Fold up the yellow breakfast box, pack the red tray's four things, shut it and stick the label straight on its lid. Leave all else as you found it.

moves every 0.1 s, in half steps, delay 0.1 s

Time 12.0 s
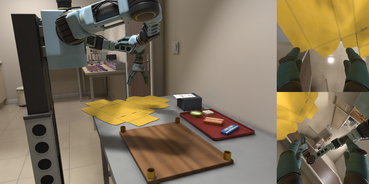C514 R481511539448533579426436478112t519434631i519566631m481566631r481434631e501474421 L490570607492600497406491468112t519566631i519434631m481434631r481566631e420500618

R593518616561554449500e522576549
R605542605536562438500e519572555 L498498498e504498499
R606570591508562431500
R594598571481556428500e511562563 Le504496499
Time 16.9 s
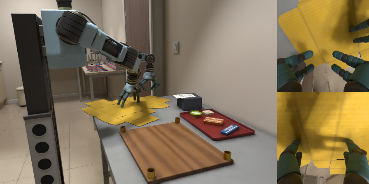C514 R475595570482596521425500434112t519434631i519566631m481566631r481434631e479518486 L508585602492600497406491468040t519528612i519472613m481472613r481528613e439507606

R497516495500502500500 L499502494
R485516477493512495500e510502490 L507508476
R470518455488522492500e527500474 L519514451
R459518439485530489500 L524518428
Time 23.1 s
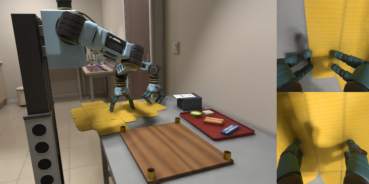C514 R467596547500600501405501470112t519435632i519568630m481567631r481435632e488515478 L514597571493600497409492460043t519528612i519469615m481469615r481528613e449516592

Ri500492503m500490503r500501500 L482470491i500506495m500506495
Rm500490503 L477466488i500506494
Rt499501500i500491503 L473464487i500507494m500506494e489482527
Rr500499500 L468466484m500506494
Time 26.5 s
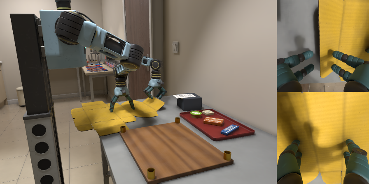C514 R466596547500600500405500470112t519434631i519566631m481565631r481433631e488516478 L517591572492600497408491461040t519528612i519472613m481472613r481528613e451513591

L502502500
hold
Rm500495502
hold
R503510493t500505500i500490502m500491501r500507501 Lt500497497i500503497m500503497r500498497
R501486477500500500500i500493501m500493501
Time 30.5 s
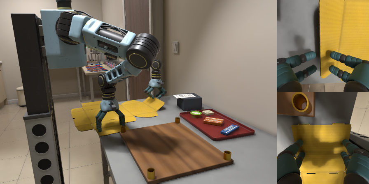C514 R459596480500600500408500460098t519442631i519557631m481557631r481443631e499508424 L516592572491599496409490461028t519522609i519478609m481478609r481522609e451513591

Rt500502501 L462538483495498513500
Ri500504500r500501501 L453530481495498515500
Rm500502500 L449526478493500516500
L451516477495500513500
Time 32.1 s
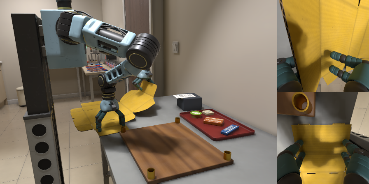C514 R459596480500600500409500460098t518443631i519557631m481558630r481443631e499508423 L497572564490599496409489461028t519522609i519478609m481478609r481522609e439506607

Rr500501500 L471448486
Rt501501500r500501500 Li500502499m500501499
Ri500504499r500501500
Rr500500501
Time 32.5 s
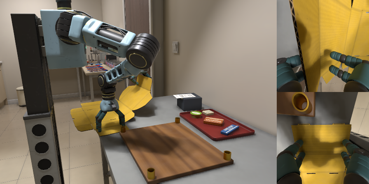C514 R459596480500600500409500460098t519443631i519557631m481558631r481443631e499508424 L493566562493600497409493460027t519522609i519478609m481479609r481522609e436503609

Li500501499
Rt500501501 Lm500500499
Rm500499501 L491486494502500498500t500495500m500501500r500495500
Ri500501500r500501500 L473466487503500493500i500501500m500500501
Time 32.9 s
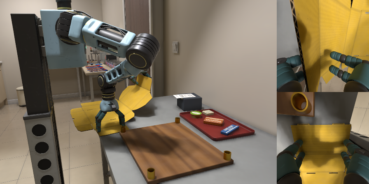C514 R459596479500600501408500460102t519442631i519560630m481558631r481442631e499508423 L493566562493600497409493460027t519521609i519478609m481478609r481522609e436503610

L455446481504500491500t500495500i500501500
Rt500502501i500499500m500499500 L444434475504500489500t500495500i500501500r500495500
L437434472504500489500t500495500i500501500r500495501
Ri500498500 L435440470504500489500t500495500
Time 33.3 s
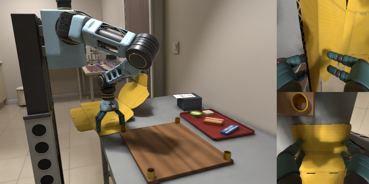C514 R459596479500600501408500460101t519442631i519560630m481557631r481442631e499508423 L486557559499600499408499460020t519514609i519478610m481478610r481516609e432501613

Ri500498501 L437448470504500491500t500495500m500500499r500495500
Rt500503501m500499501 L439454472504500491500t500495500i500501499r500495500
Ri500498501 L451464477505500493500t500495500r500495500
Ri500497501r500502501 L466478484t500495500r500495500
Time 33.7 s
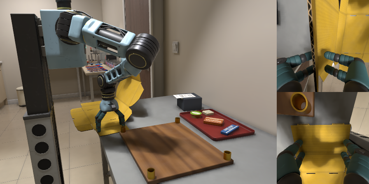C514 R459596479500600500408500460101t519442631i519559631m481557631r481442631e499508423 L477549555505600502409505460014t519508609i519478610m481478609r481510609e429498615

Lt500496500r500495500
Rt500504501 Lt500500499i500502499m500501499r500499499
Ri500496501 Lt500499498i500505497m500505497r500498497
Rm500499501 Lt500497497i500509495m500509496r500495495
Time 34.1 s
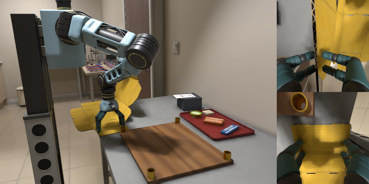C514 R459596479500600501408500460101t519442631i519559631m481558631r481442631e499508423 L475548554505600502409506460011t519506608i519479609m481478609r481507608e429498615

Ri500495501 Lt500495496i500511494m500510495r500493494
Lt500497497
Ri500495501 Lt500496498i500507497m500506497r500495497
Ri500495501 Lt500497500m500505499r500496499
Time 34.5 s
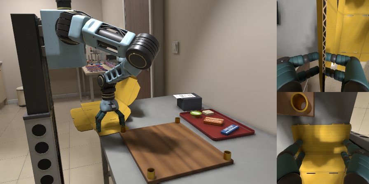C514 R459596479500600501408500460100t519442631i519559631m481558631r481442631e499508423 L475548554505600502409506460000t519501605i519486605m481486605r481502604e429498615

Ri500495501r500502500 Li500505499m500504499
R502516500t500505500m500498501 L504500499i500505498 B499500500
R508516500i500495501 L508500500500502500500r500496498 B496500500
R515516501t500505501i500494501 L515500501t500498498r500496497 B493501501
R519514502r500502501 L520500500 B490501501
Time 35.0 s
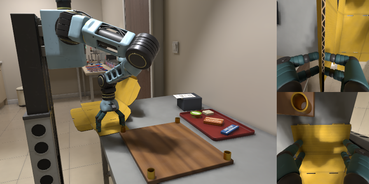C514 R459596479499600501408500460100t519442630i519558631m481558631r481442630e498507423 L475548554505600502408505460000t519501606i519486606m481486606r481501605e428498615

R523514503i500494502 L525500501 B487501502
R529514504500502498500r500503501 L531500504 B485501502
R531514504t500506502 L534500505 B485501502
R532516506m500500501r500505501 L536502505e520494490 B485501501
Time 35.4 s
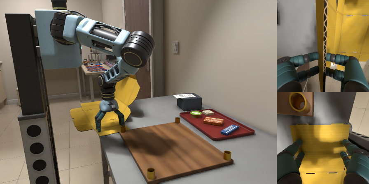C514 R458596479499600500409499459098t519441630i519556631m481556631r481441630e493505421 L474548554505600502409505460000t519501606i519486606m481486606r481501605e424498612

R532516506t500507502m500501501r500505502 L538502505500502500500 B486501501
R529516504i500497501 L536502505 B487501501
R525516503502504498500i500498501m500502500r500505502 L531502504 B489501501
R521516502t499507502m500502500 L525502503 B491501501
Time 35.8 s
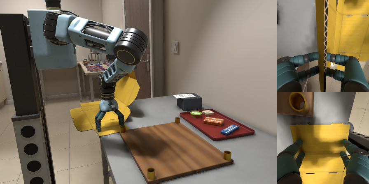C514 R458596479499600500409499459098t519442631i519556632m481556632r481442631e488503420 L474548554505600502409505460000t519501606i519486606m481486606r481501605e421497610

R515516501r500505501 L516500501 B494500501
R508516500i500498500m500503500 L510500500
R506516499 L508500498
R505516497 L510502498 B499501500
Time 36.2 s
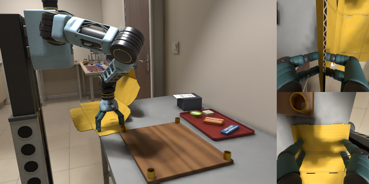C514 R458596479500600500408500460097t518444632i519557631m481558632r481444631e487503419 L475548554505600502409505460000t519501606i519486606m481486606r481501605e420497609

R507516496t500505501m500501499 L509502496 B497502500
R509516496i500497501 L511500496 B496502501
R511516496t500503501r500501500 L511500496 B495502501
R515516495t501503501m500499500 L517500494t500498499 B493503501
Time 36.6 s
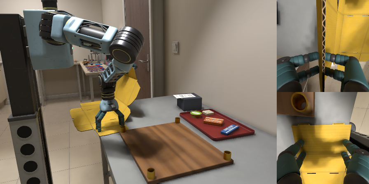C514 R459596480501600500408501460096t518445632i519557631m481559631r481445632e486502419 L475548554505600502409505460000t519501606i519486606m481486606r481501605e420497608

R519516494t501502501r500501500 L521500494 B492504500
R521516494r500500501 L523500493 B491504501
R525516493i500498501 L527500494 B490505501
R529516494t500502500m500499500r500501500 L531500494502502500500 B488505501
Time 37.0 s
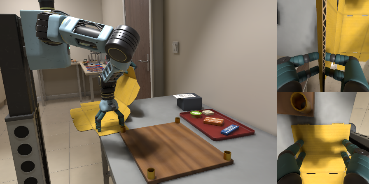C514 R458596479500600500409500459096t519444632i519556631m481558631r481444632e482501419 L474548554505600502409505459000t519501606i519486606m481486606r481501605e418497607

R531516494r500501500 L534500495 B488506501
R533516493r500501500 L536502495 B487506501
R535516493i500500501 L539502492 B486506502
R536516495m500500501 L542502494 B485506502
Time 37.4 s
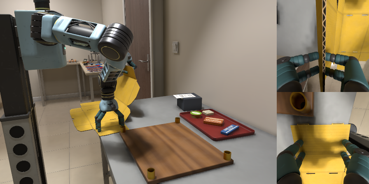C514 R458596479500600500409500459096t519443631i519556631m481557631r481443631e476499418 L474548554504600503409505460000t519501606i519486606m481486606r481501605e415497605

R537516492 L541502492 B485507502
R539516492502504500500i500501501r500501501 L544502493500502498500 B485507501
R540516494m500501500 L545502493 B485507501
R542516494i500502500 L545502493 B484507501
